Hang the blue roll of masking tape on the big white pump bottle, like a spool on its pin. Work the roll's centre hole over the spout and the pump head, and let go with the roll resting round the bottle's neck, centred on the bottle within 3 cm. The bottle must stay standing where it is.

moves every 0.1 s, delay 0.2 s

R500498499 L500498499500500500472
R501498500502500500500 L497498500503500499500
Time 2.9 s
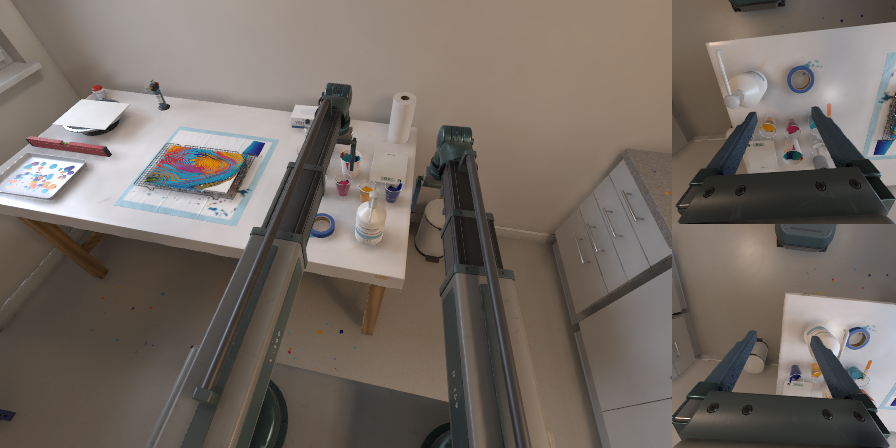C552 R566673400500600500402500521080e563610375 L501673447500600500402500521080e496610421

R503498501506500499500 L494498503507500498500
R505497502510500498500 L490496505511501497500
R507495504513500497500 L486494507514501497500
R508493505515500496500 L485492507516501496500
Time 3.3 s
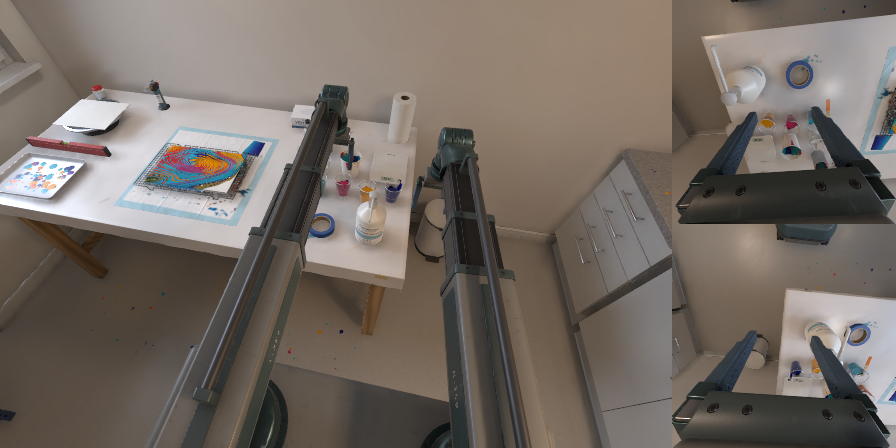C552 R567673401501600506402499521080e564610373 L499673448502600507402500521074e494610419

R508491505515500496500 L485490508516501496500
R508490504515500497500 L485488507516501496500
R508488504515500497500 L484486506516501496500
R507486503515500497500 L484484505516501496500
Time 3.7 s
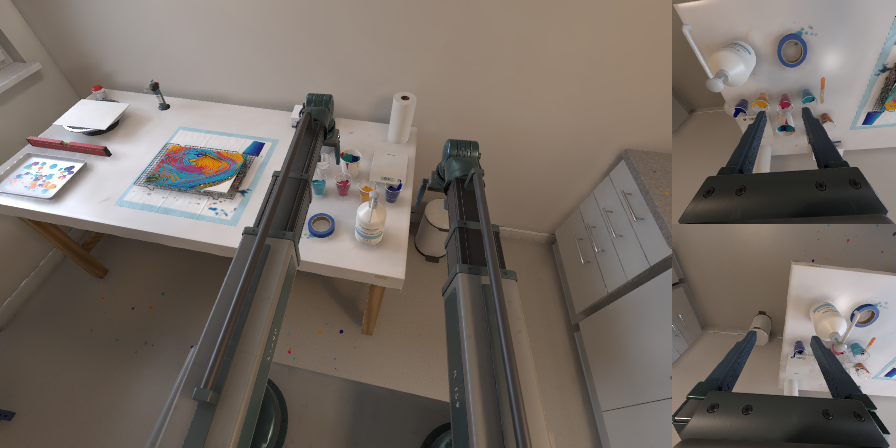C552 R571671403506596527402500521080e564610363 L492670452508595530403501523052e485610409

R507484502515500497500 L485481505516501496500
R508483501515500496500 L485479504517501496500
R507481500515500496500 L485478502516501496500
R507480500515500497500 L484476501516501496500
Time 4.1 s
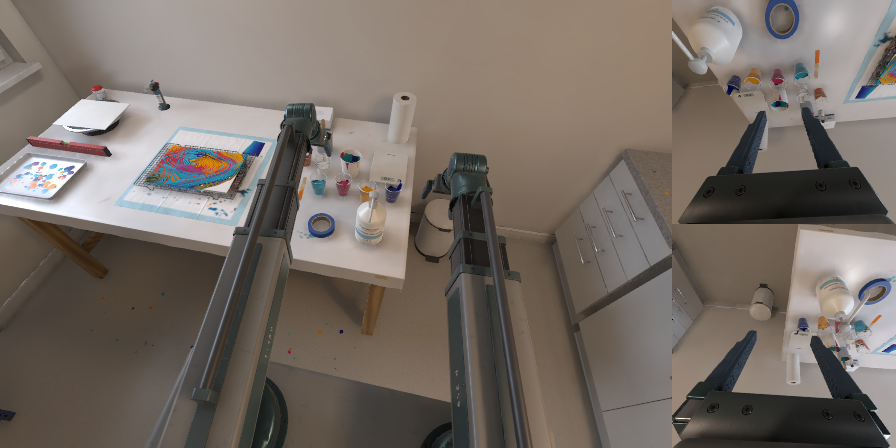C552 R574665405510587548402500521080e564610352 L486664455514584552403501524052e476610398

R506478499515500497500 L484474500516502496500
R506477497515500497500 L484473498516501496500
R506475496515500497500 L484471496516501496500
R506477495513500497500 L485472495515501497500
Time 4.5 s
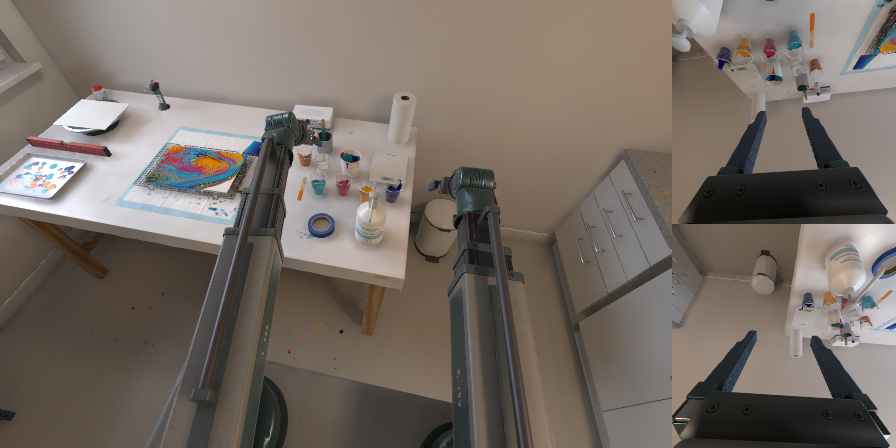C552 R577657405514574566402500521080e564610341 L479654455520569570404501527052e467610387

R505480495511500497500 L487476495512501497500
R503486497507500498500 L492484496508500498500
hold
L500497499
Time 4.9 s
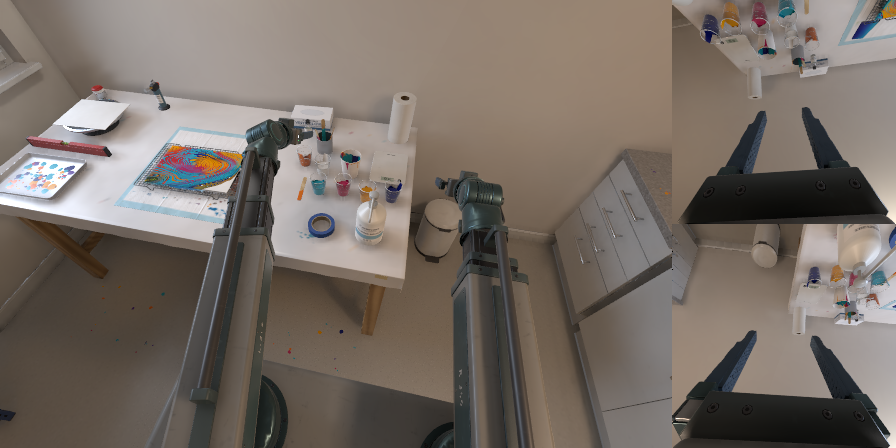C552 R579648404517560578402500521080e564610331 L472644454524553582404500528052e459610378

hold
hold
R499498498
hold
L500498497
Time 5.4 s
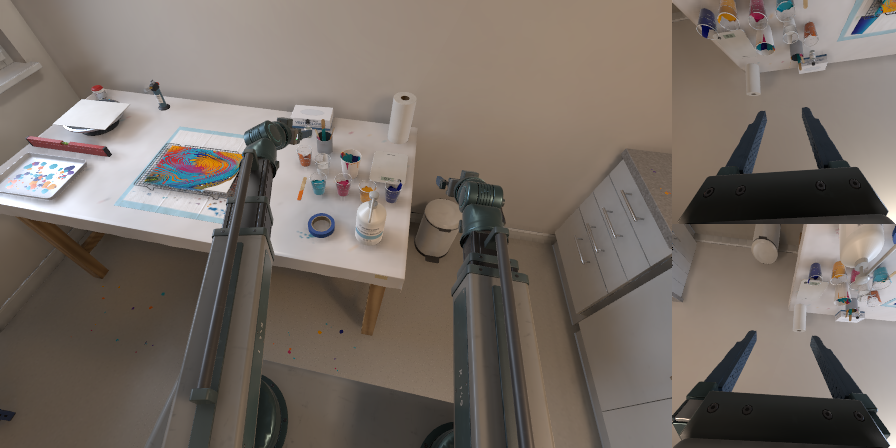C552 R580648404517559579402500521080e564610330 L472643454524551583404500528052e459610377

hold
hold
hold
R500500499 L500500498
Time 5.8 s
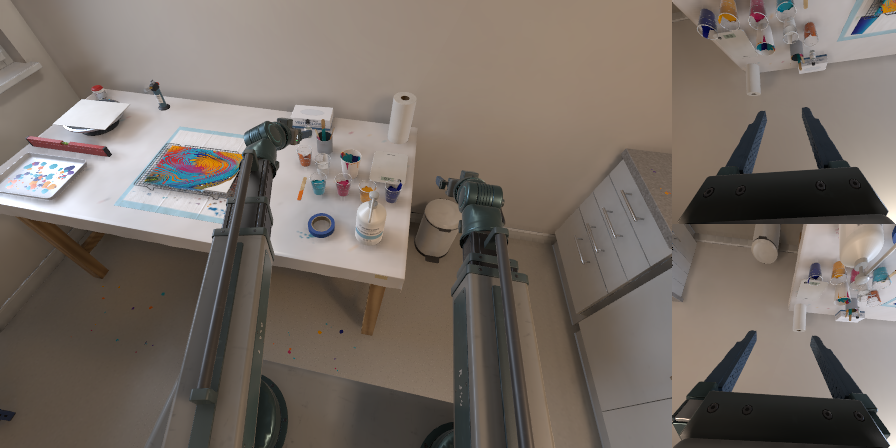C552 R579647404517559579402500521080e564610330 L472643453524551583404500528052e459610376

R500503499e500505500 L500503498e499505500
R500508498e500511499 L500508499e499511500
R500514498e500516499 L500514499e499516500
R500519499e500519501 L500519499e499519501
R500523499e500521502 L500523498e499521501
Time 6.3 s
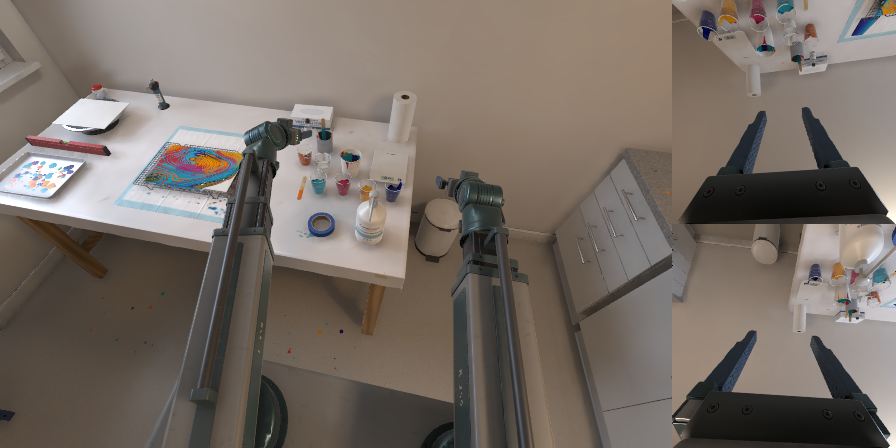C552 R579648404517559579402500521080e564610330 L472643453524551582404500528052e459610376

R500527499e501522503 L500526498e500522502
R500526499501500500500e500522502 L500525499e500522502
R500523498e500521500 L500522499e499521501
R500523498e500522500 L500523499e499522501
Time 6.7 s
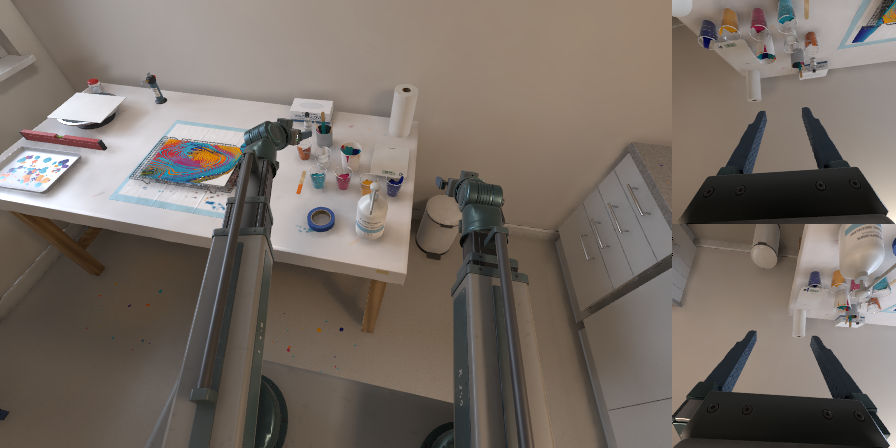C552 R579648404517560578402500521080e564610331 L472643453524552582404500528052e459610377

R500523498e500521500 L500522498e499521501
R500523499e500521500 L500522499e499521500
R500524499e500521501 L500523499e499521501
R500523499e500521501 L500523499e499521501
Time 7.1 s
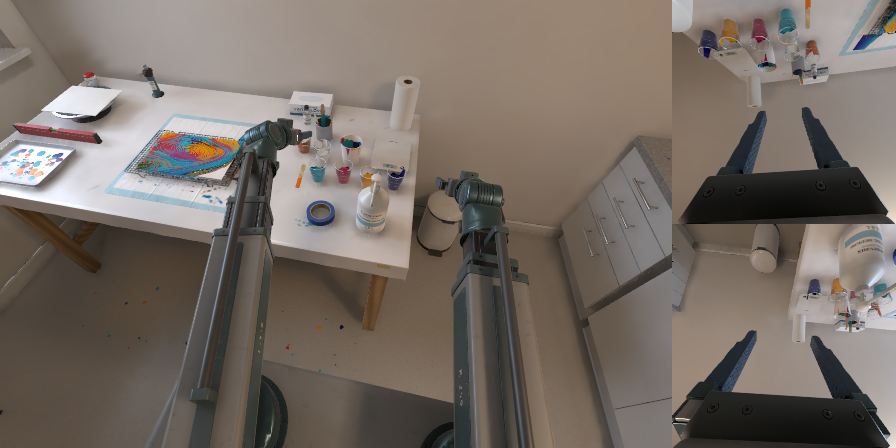C552 R579648404517560578402500521080e564610331 L472644453524553582404500528052e459610377

R500523498e500522500 L500523498e499522500
R500523498e500521500 L500523498e499521500
R500522499e500521500 L500522499e499521500
R500523499e500522501 L500522499e499522500
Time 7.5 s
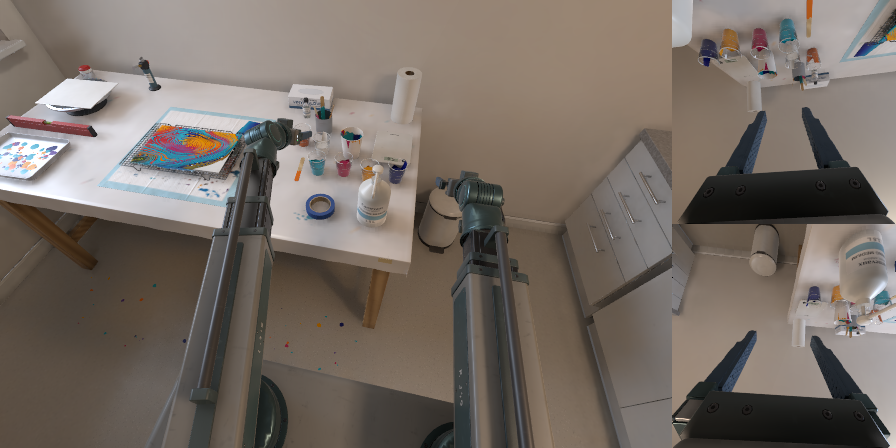C552 R579648404517560578402500521080e564610331 L472644453524553582404500528052e459610377

R500523499e500521501 L500522499e499521500
R500523499e500521501 L500522498e499521500
R500523499e500521501 L500523498e499521501
R500522498e500522500 L500522499e499522500
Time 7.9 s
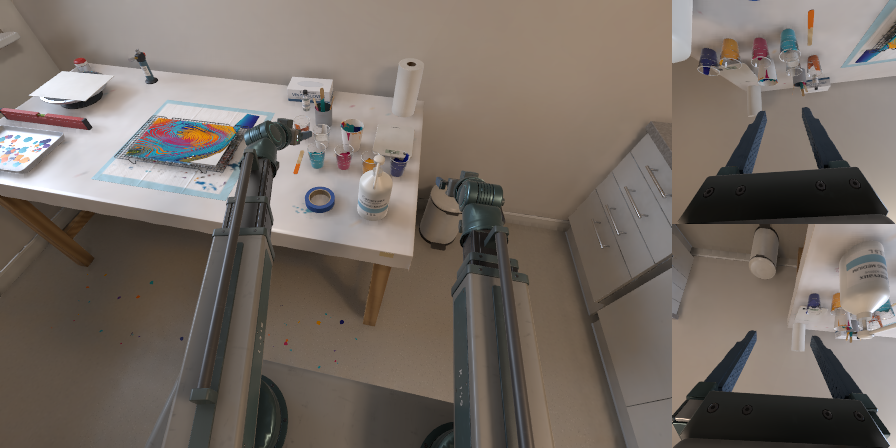C552 R579648404517560578402500521080e564610331 L472644453524553582404500528052e459610377

R500518498e499522498 L500518499e499522499
R500513499e499517498 L500512499e499517498
R500506499e499509500 L500506499e499509499
hold
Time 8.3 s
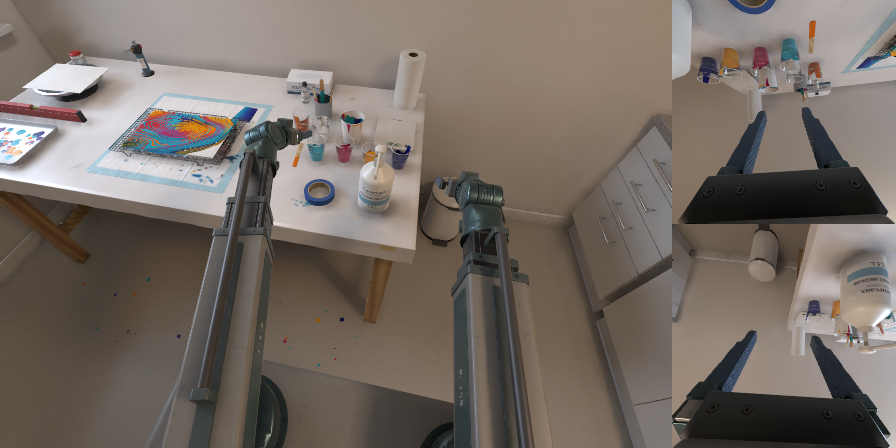C552 R579648404517559579402500521080e564610330 L472643453524552582404500528052e459610376

L500498498
hold
hold
hold
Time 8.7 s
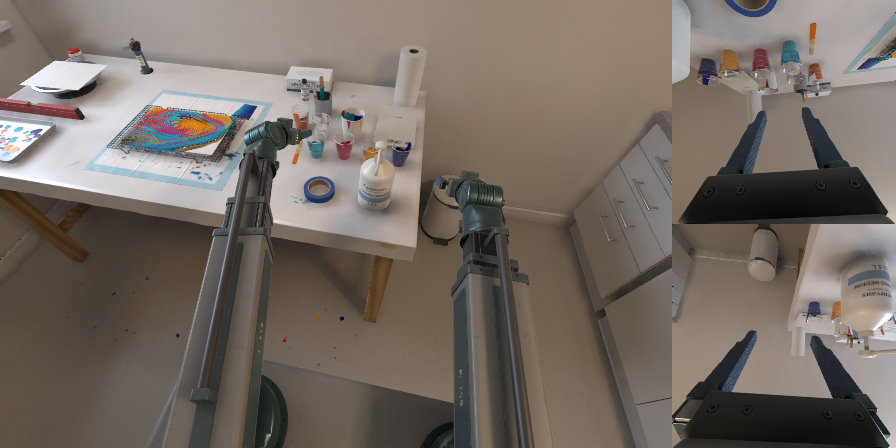C552 R579647404517559579402500521080e564610330 L472643453524551583404500528052e459610376

R500500499 L500499499
R500503499e499504500 L500502499e499504500
R500507499e499509500 L500507499e499509500
R500513499e499515499 L500513499e499515500
R500518499e500519500 L500518499e499519500
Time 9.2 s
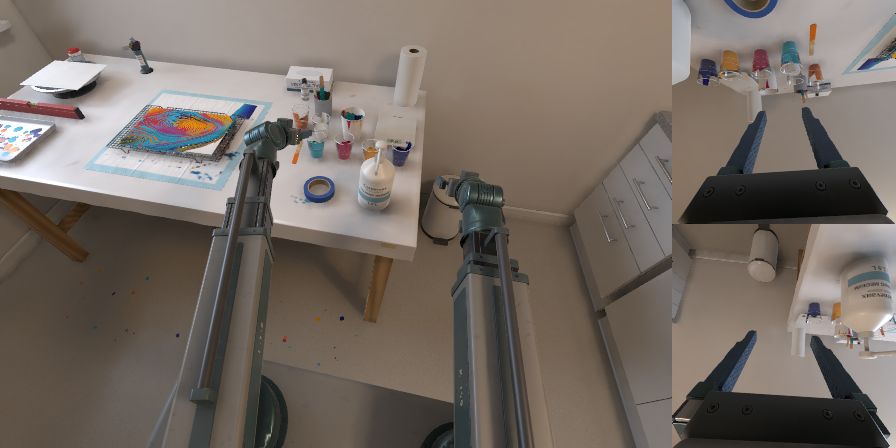C552 R579648404517559579402500521080e564610330 L472643453524551583404500528052e459610376

R500522499e500521501 L500522499e499521501
R500526499e500522502 L500525499e499522502
R500527499e500522503 L500526499e500522502
R500524499e500522501 L500524499e499522501
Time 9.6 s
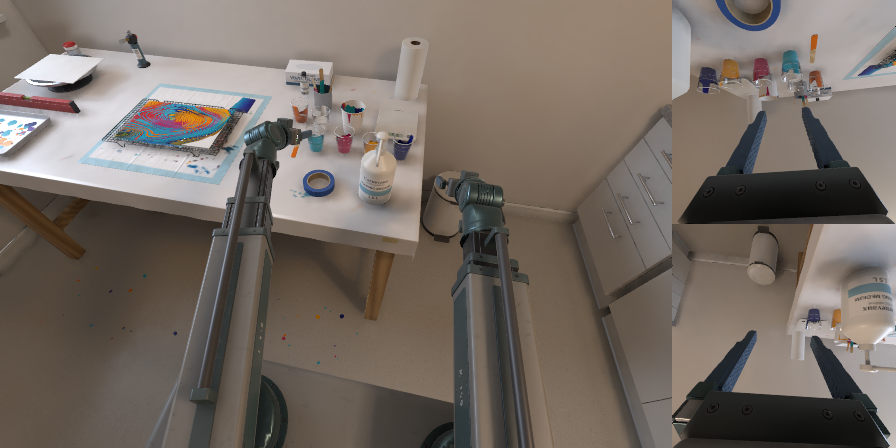C552 R579648404517559579402500521080e564609330 L472643453524552582404500528052e459609376

R499523498e500521500 L500523498e499521500
R499523498e499521500 L500522498e499521500
R500523499e500521500 L500522499e499521500
R500524499e500522501 L500523499e499522501
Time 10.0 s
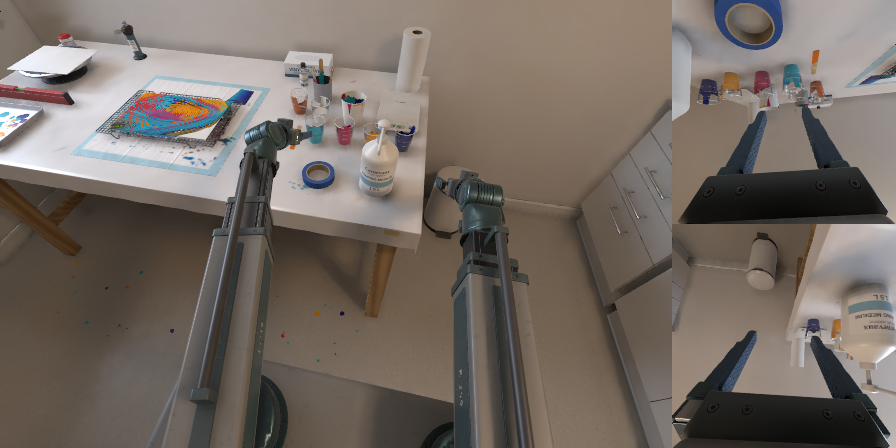C552 R579648404517560578402500521080e564609331 L472644453524553582404500528052e459609377

R500523499e500521501 L500523499e499521501
R500523499e500521500 L500522499e499521501
R500524499e500522501 L500523499e499522501
R500523499e500521500 L500522499e499521500
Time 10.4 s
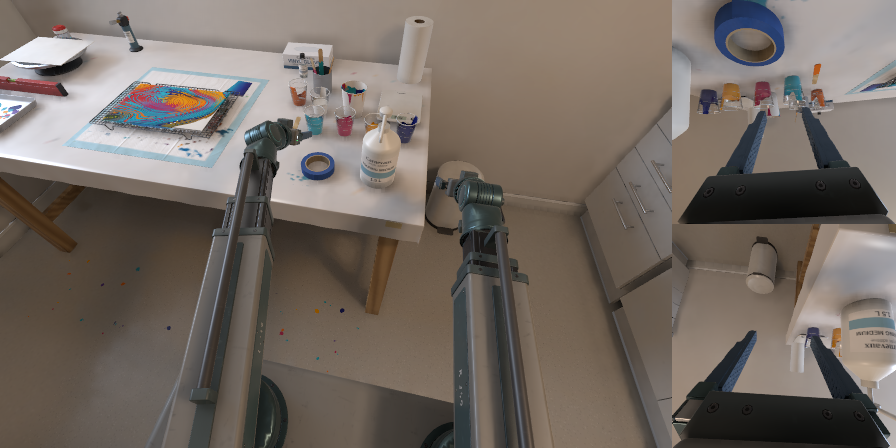C552 R579648404517560578402500521080e564609331 L472644453524553582404500528052e459609377

R500522499e500521500 L500522499e499521500
R500523499e500521500 L500523499e499521501
R500524499e500522500 L500523499e499522501
R500523499e500521500 L500522499e499521500
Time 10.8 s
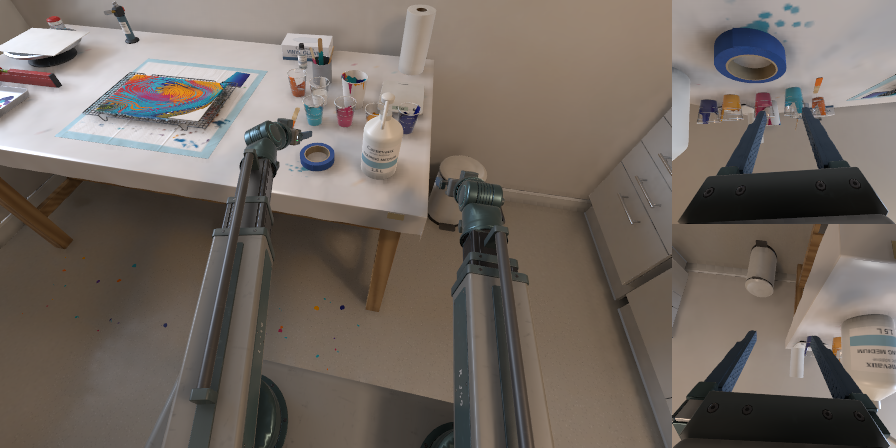C552 R579648404517560578402500521080e564609331 L472644453524553582404500528052e459609377

R500521499e500521499 L500521499e499521500
R500518499e499521498 L500518499e499521499
R500514499e499518498 L500513499e499518498
R500508498e500510499 L500507499e499510499
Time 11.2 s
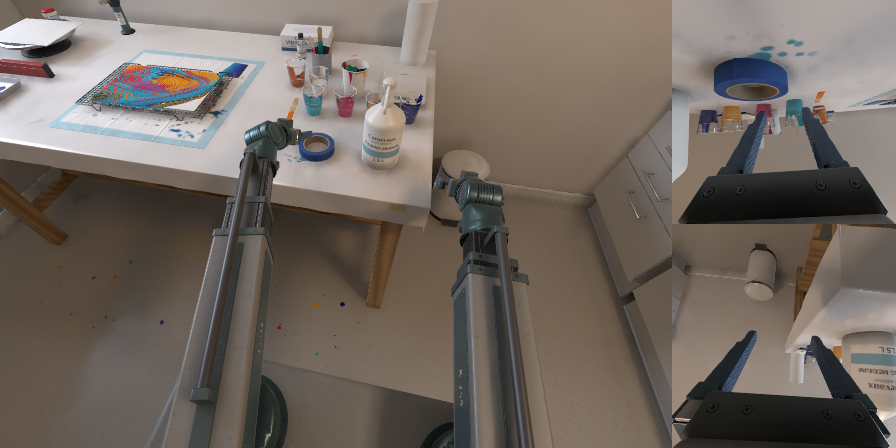C552 R579648404517560578402500521080e564609331 L472643453524552582404500528052e459609377

hold
hold
L500499499
L500504501498501501500
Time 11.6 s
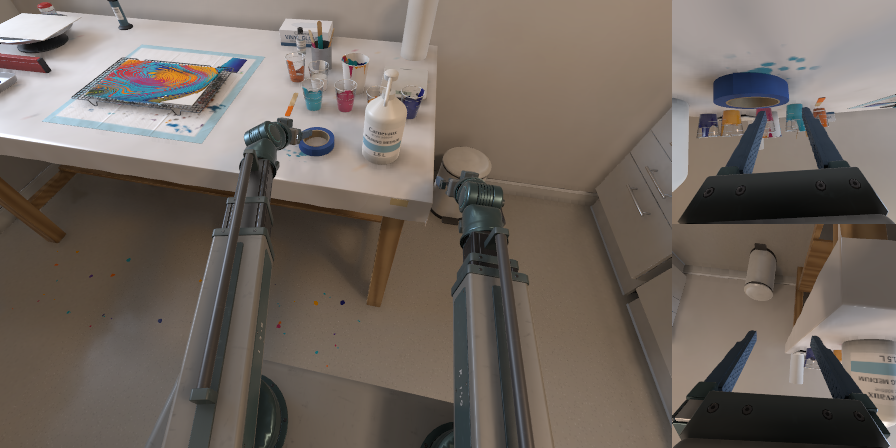C552 R579647404517559579402500521080e564610330 L472643453524551583404500528052e459610376

L501508503495501501500
L502511505493500502500
L503513506492500502500
L503512506493500502500
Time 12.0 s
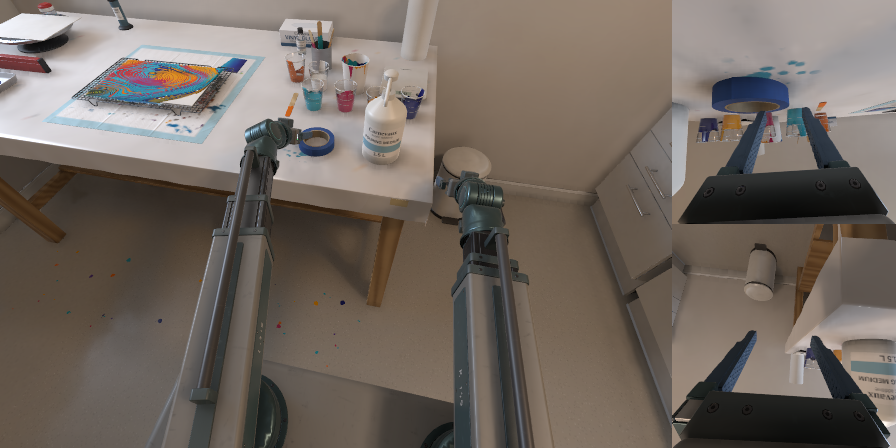C552 R579647404517559579402500521080e564610330 L473646455524556580404500529052e459610379

L502510504494500502500
L501507502495500502500
L501504502497500501500
L501501501
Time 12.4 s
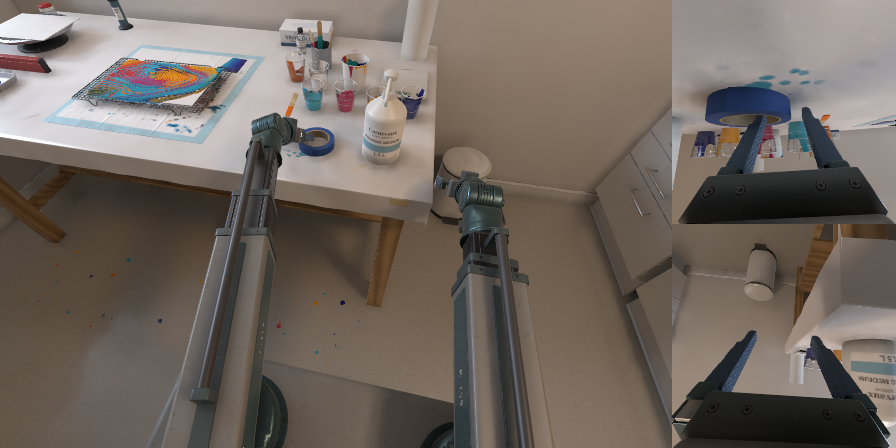C552 R579648404517559579402500521080e564610330 L474651457522564573404500529052e460610385

hold
L500499498500500500494
hold
L500499499
hold
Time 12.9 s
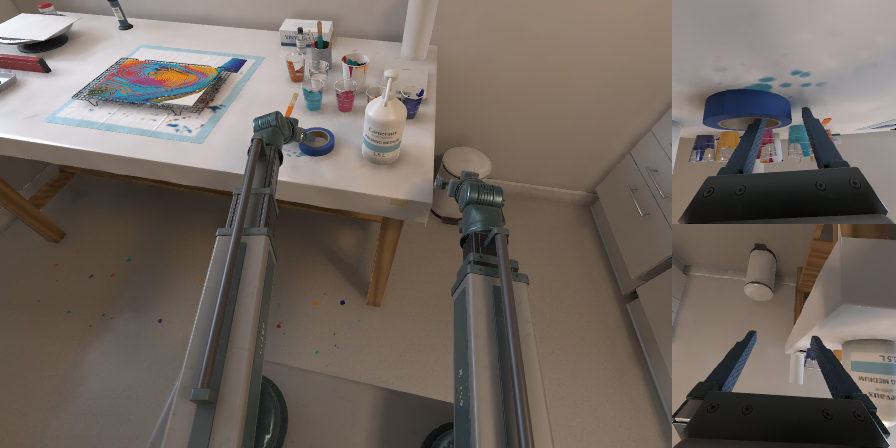C552 R579648404517559579402500521080e564610330 L474652458521566572404500528052e461610387

L500499499500500500494
hold
L500498499500500500494
hold
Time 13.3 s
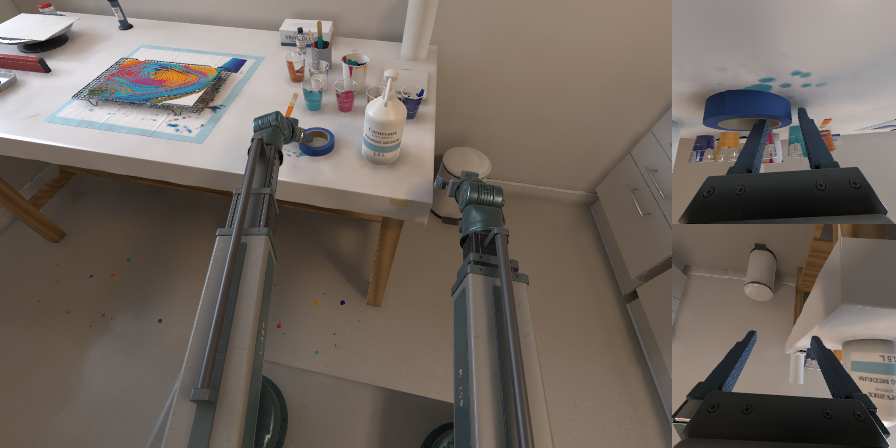C552 R579648404517559579402500521080e564610330 L474652458521566572404500528040e461610387

L500498499500500500494
hold
L500498499500500500494
hold
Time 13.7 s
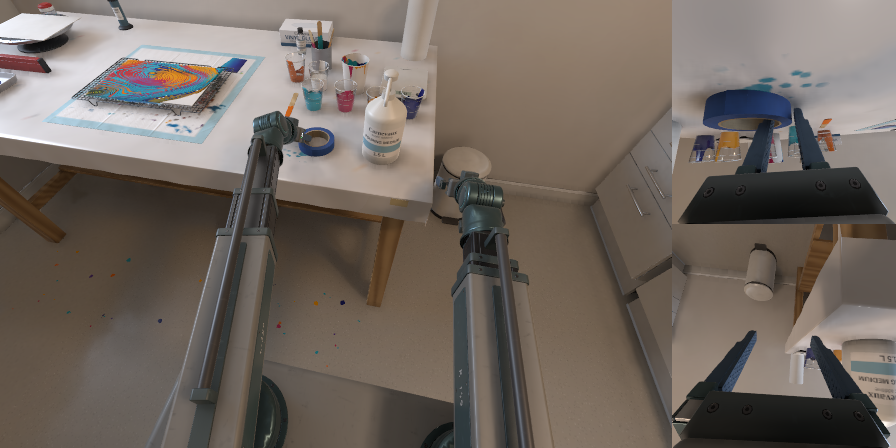C552 R579648404517559579402500521080e564610330 L474652458521566572404500529028e461610387

L500498499500500500494
hold
hold
hold
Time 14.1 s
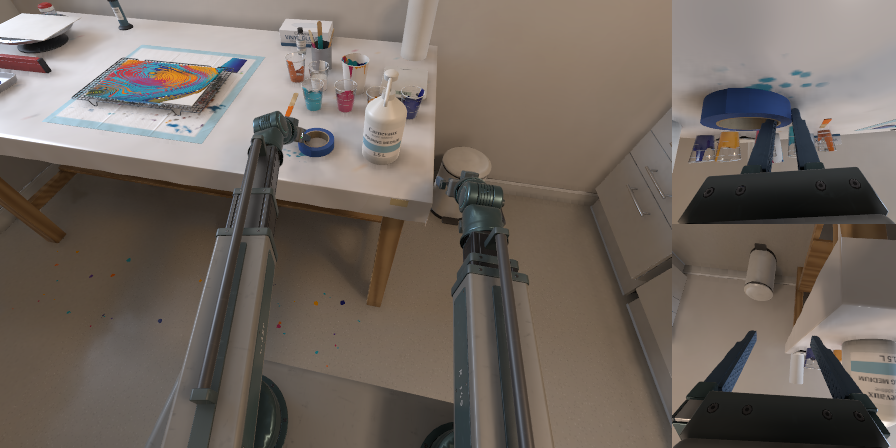C552 R579648404517559579402500521080e564610330 L474652458521566572404500529021e461610387

R500497500 L500497499500500500494
R500493500e500495500 L500493499e499495500
R500487499e500489500 L500487499e499489500
R500481498e499483499 L500480499e499483500
R500476499e499479499 L500475499e499479499
R500472499e499478498 L500471499e499478497
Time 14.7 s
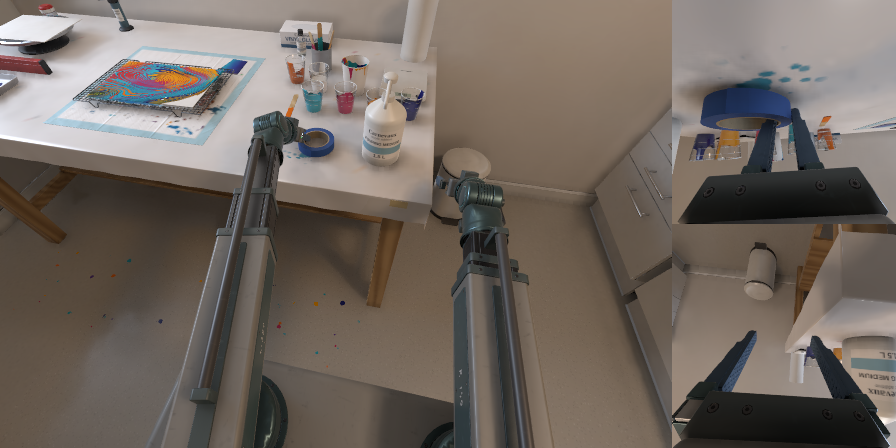C552 R579647404517559579402500521080e564610330 L474652458521566572404500529021e461610387

R500471499e499478497 L500470499e498478497
R500472499e499478498 L500471499e499478498
R500474499e500479500 L500473499e499479500
R500474499e499479499 L500473499e499479500
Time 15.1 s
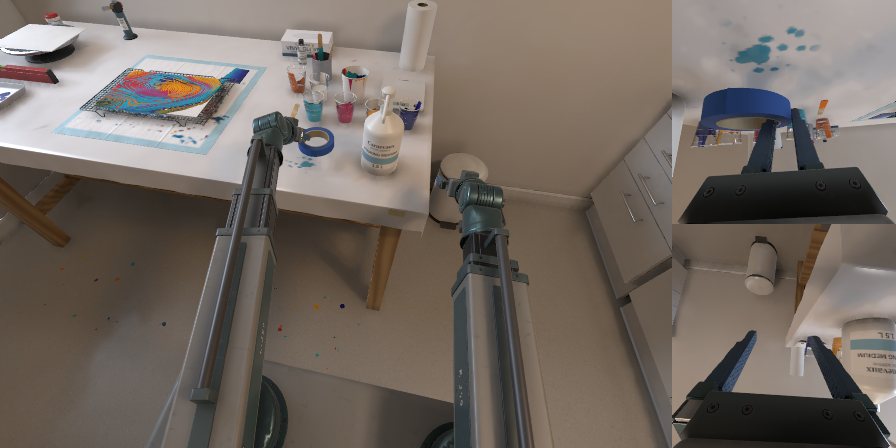C552 R579647404517558580402500521080e564610330 L474651458522565573404500529021e461610387

R500474499e500478500 L500473499e499478500
R500474499e499479499 L500473499e499479500
R500473499e499479499 L500473499e499479499
R500473499e499478499 L500473499e499478499
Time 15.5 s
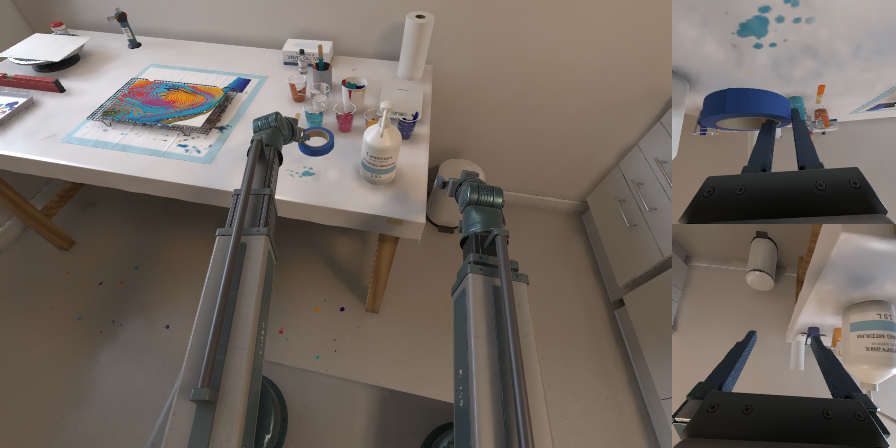C552 R579647404517557580402500521080e564610330 L474651458522565573404500529021e461610387

R500474498e500478500 L500473499e499478500
R500474499e500479499 L500473499e499479499
R500474499e500478500 L500473499e499478499
R500477499e500479501 L500476498e500479500
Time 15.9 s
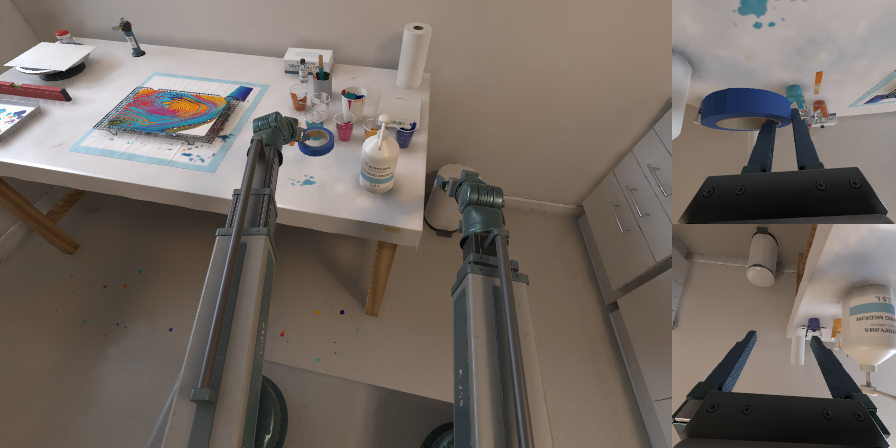C552 R579646404517557580402500521080e564610329 L474651458522565573404500529021e461610387

R500481498e500479502 L500481498e500479503
R500488499e500487502 L500487499e500487502
R500495499
hold
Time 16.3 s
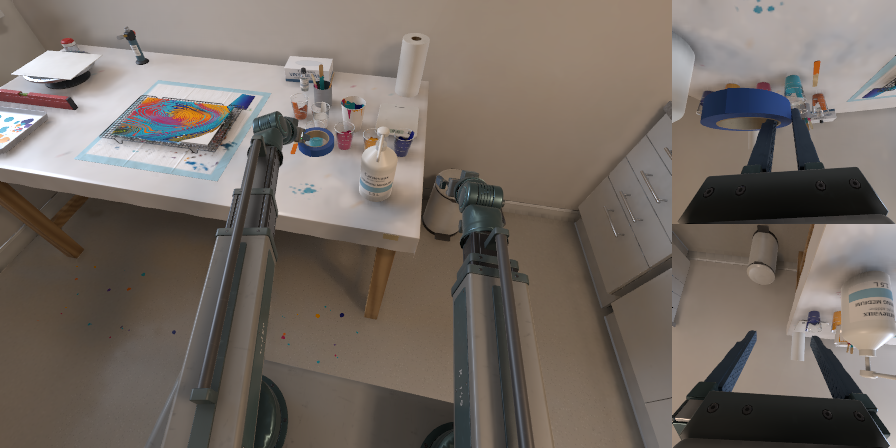C552 R579647404517559579402500521080e564610330 L474652458521566572404500529021e461610387

hold
hold
L505495491502504501500
L510492483505508502500
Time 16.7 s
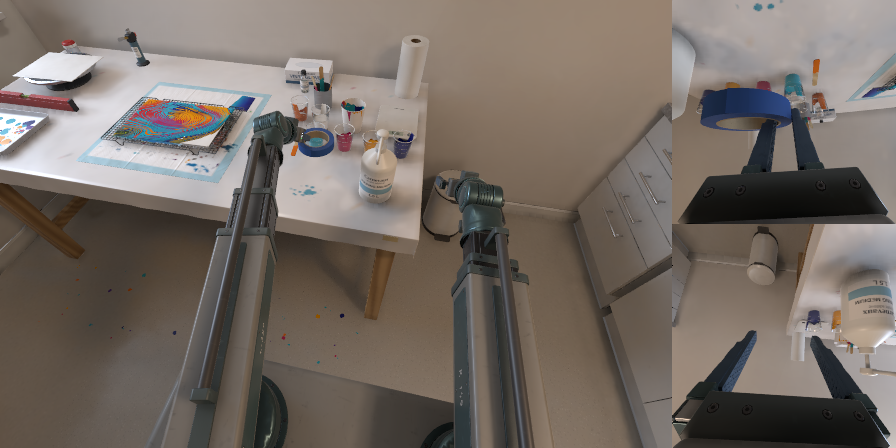C552 R579648404517559579402500521080e564610330 L474652458521566572404500529021e461610387

L513489476507511504500
L516487473509514505500
L518486471510515505500
L518486470510515504500
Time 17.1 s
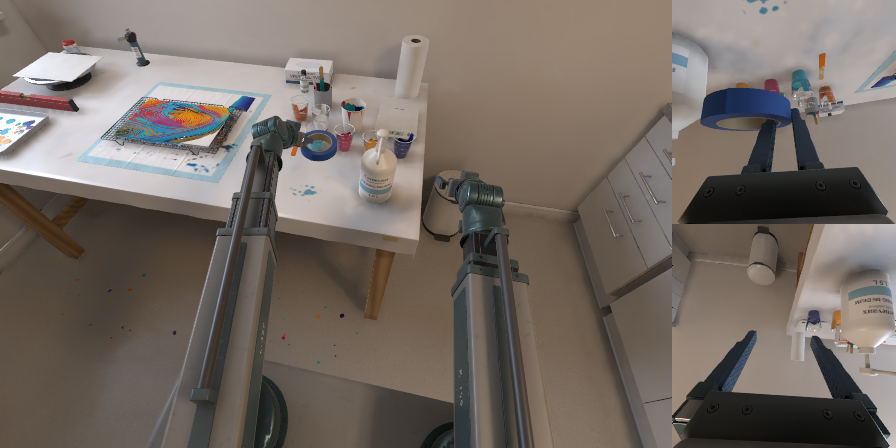C552 R579647404517559579402500521080e564610330 L477650452527562573408494538021e461610380

L518486470510514504500
L519486470510514504500
L519486470511514504500
L519485469511514504500
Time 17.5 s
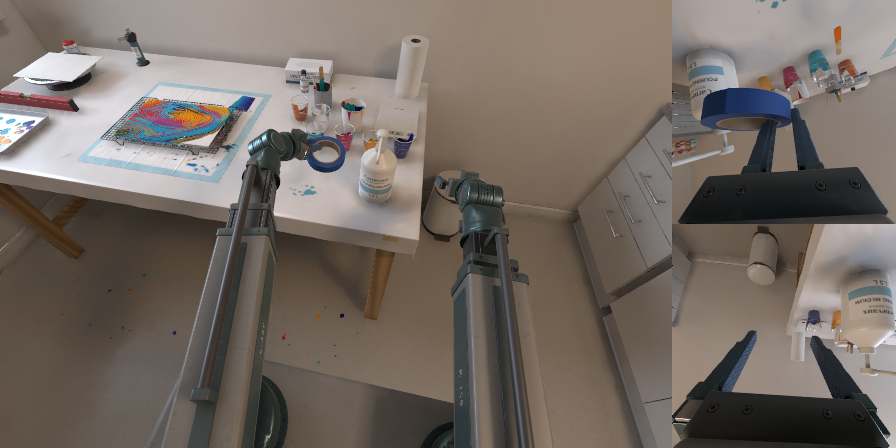C552 R579647404517559579402500521080e564610330 L485644439539554575419481556021e462610367

L519485468511515504500
L519485469512514504500
L519485469512513504500
L521485469512514503500
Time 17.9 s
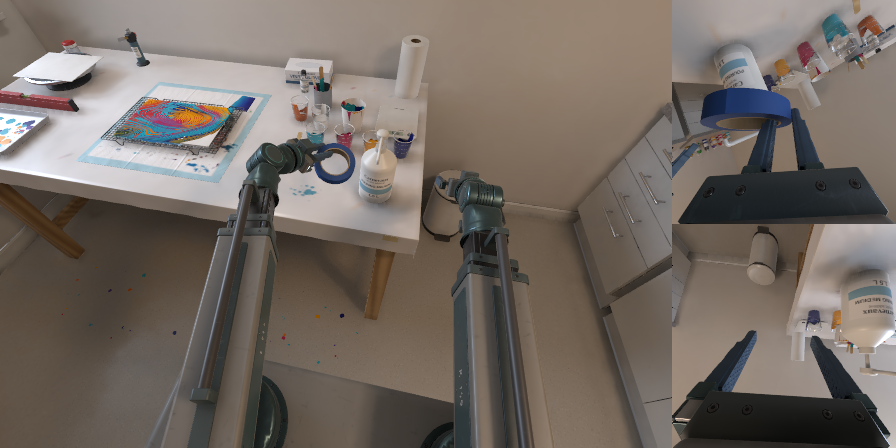C552 R579647404517559579402500521080e564610330 L494639426552545573435466568021e462610355

L524485473512513503500
L527486476513513504500
L533487481513512505500
L537488487513511505500
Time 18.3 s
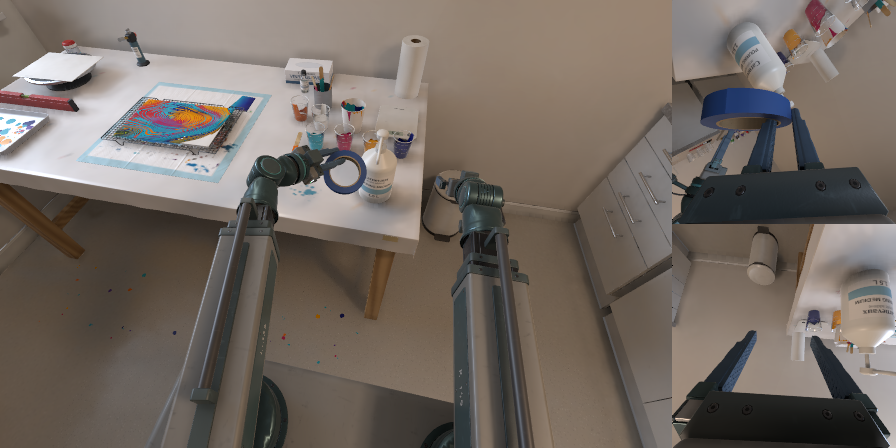C552 R579647404517559579402500521080e564610330 L503633413564535569451450571021e464610345

L536491494511509505500
L530493499509507504500
L517496501
L505498500
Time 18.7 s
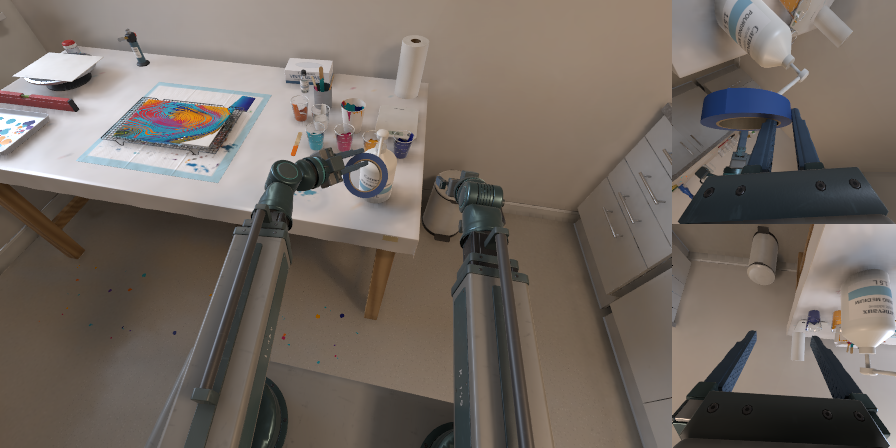C552 R579647404517559579402500521080e564610330 L519629408572529563468433567021e471610343

L500498498
hold
L500498500501500500500
L503498505504502502500
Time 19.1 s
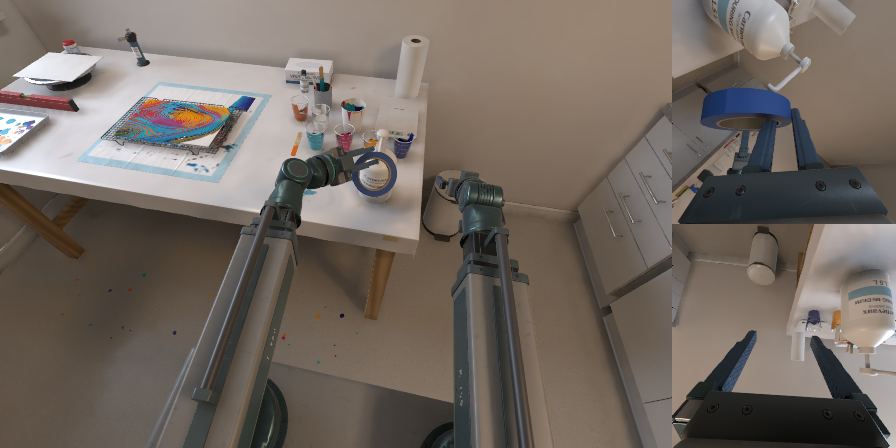C552 R579647404517559579402500521080e564610330 L523628408573527562471430565021e474610344

L507497510507505505500
L510496515511507507500
L512495518513507508500
L513496520513508508500
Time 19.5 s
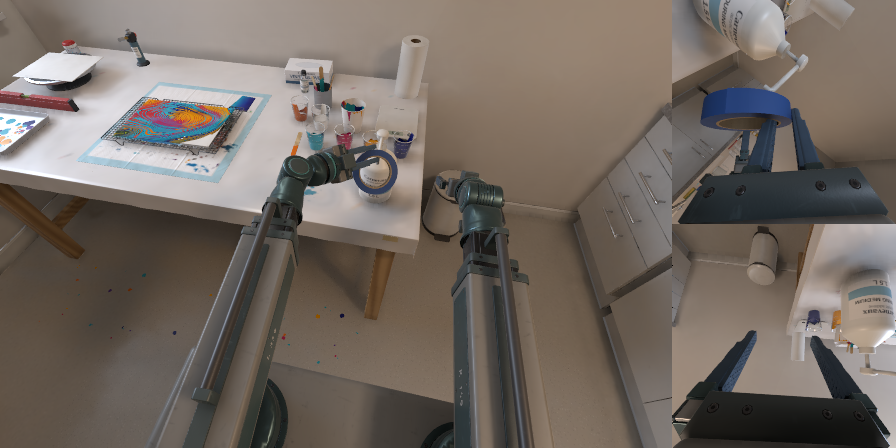C552 R579647404517559579402500521080e564610330 L525627410575527561476425562021e475610347

L513497520513508508500
L514499522512508509500
L514501524510508508500
L512499527507504505500
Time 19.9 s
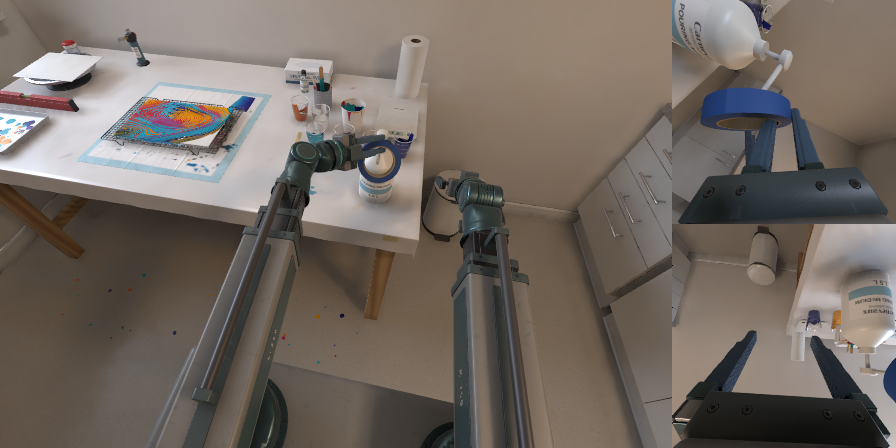C552 R579647404517559579402500521080e564610330 L531626419578525557493413548021e478610359

L508496528503499500500
L502493528498496496500
L496492528495493492500
L492494524492492491500
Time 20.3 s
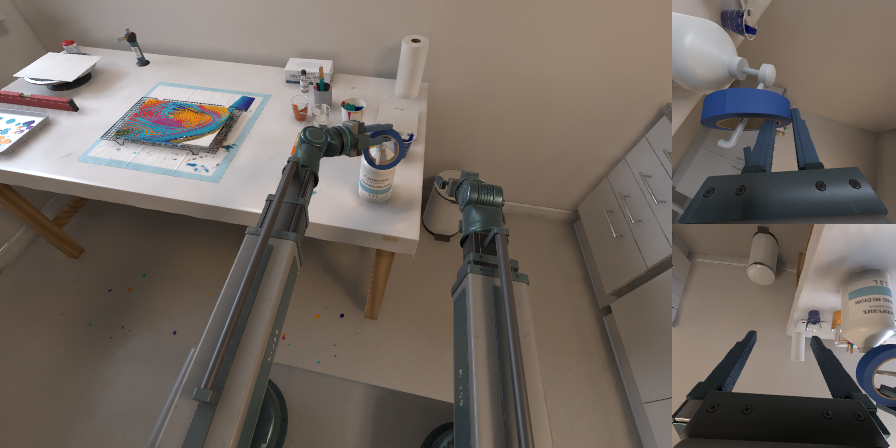C552 R579647404517559579402500521080e564610330 L536626431580525555502408539021e482610372

L492498519489492491500
L492500515487491490500
L493502512486491491500
L494504510486492491500
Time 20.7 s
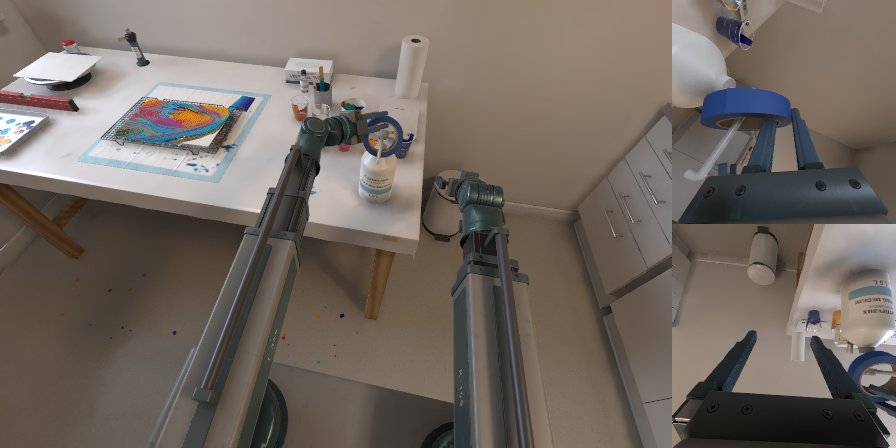C552 R579647404517559579402500521080e564610330 L533625443576522561486414549021e482610380

L494505509486493492500
L494506508486492492500
L494507507486492492500
L495508505486492493500
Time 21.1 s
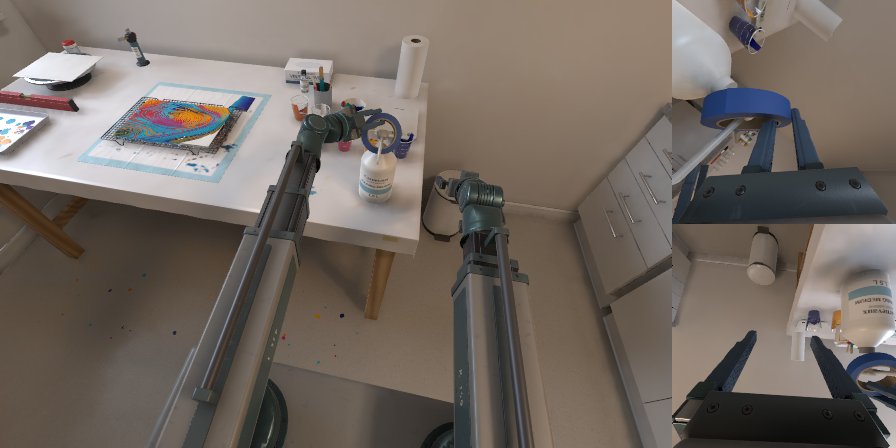C552 R579647404517559579402500521080e564610330 L531627448572526564469429563021e482610383

L495509504485491493500
L496510504485491493500
L496511503485492494500
L496513502485491494500
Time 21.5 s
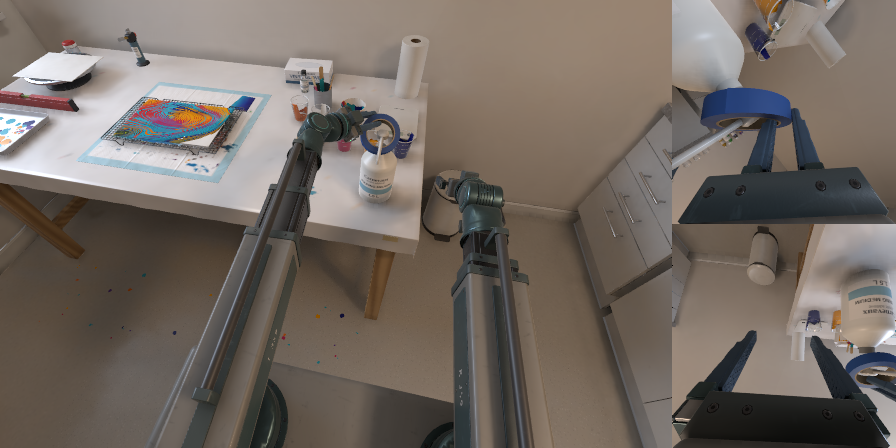C552 R579647404517559579402500521080e564610330 L528631451567532567453449572021e483610384

L497514501485491495500
L497515500485491496500
L497516500485491496500
L497516499485491497500
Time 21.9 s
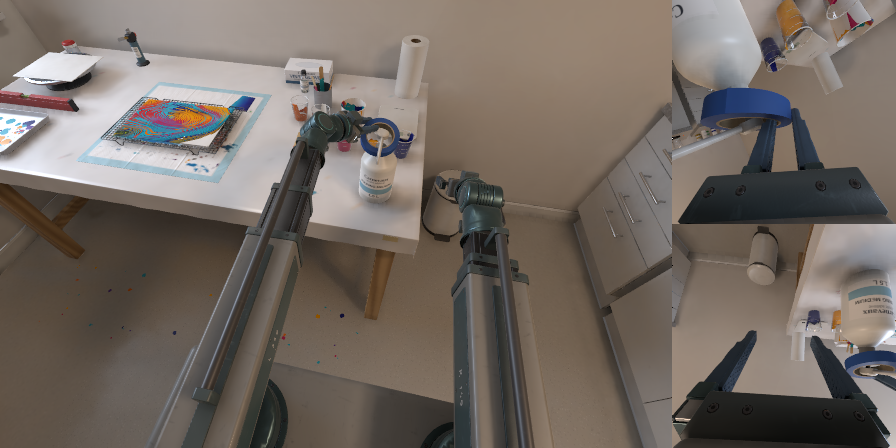C552 R579647404517559579402500521080e564610330 L527637453561542567439470574021e485610385

L497516498486491498500
L498515497488493500500
L499513497490494500500
L500510497491495500500
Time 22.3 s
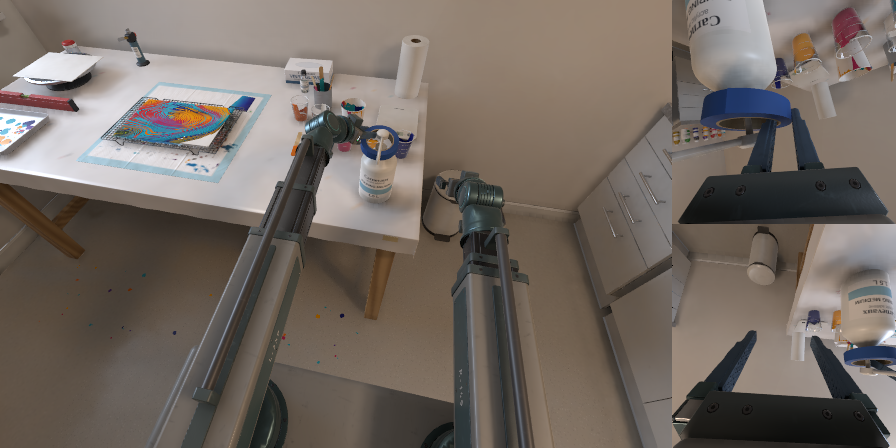C552 R579647404517559579402500521080e564610330 L526644453554554565428489569021e487610387

L500509497493496501500
L499507498494497501500
L499506498495497500500
L499503498497498500500
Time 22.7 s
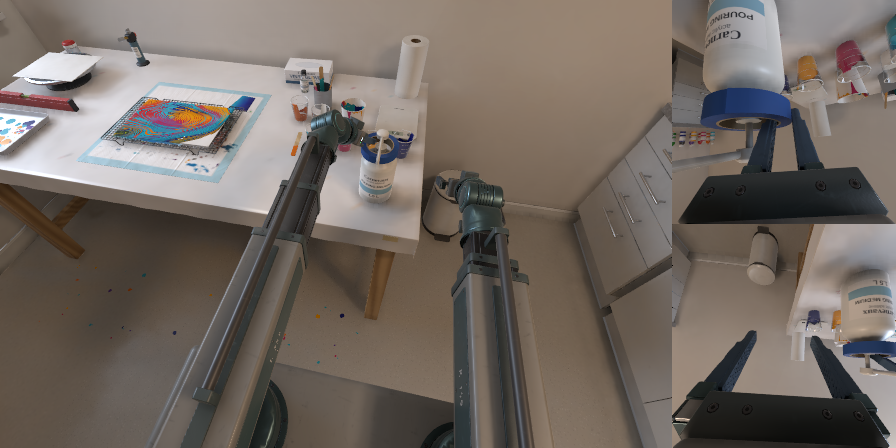C552 R579647404517559579402500521080e564610330 L525650452548563561423497564021e490610389

hold
hold
L500498499500501500510
L500498499500500500506
